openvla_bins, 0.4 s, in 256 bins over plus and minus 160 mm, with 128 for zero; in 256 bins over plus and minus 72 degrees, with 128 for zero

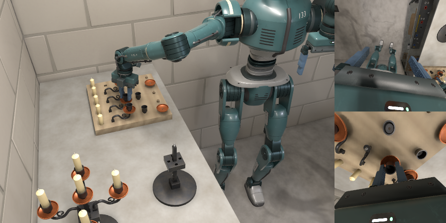R -189 -69 1394, -5 78 62, 92 28 -28, 28. L 486 -136 984, 2 78 63, -99 8 -7, 110. Base. Camera 1780, -2 -78 -63

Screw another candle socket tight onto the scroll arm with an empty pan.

128 128 128 124 194 180 0 128 128 128 128 128 128 255 128 128 128
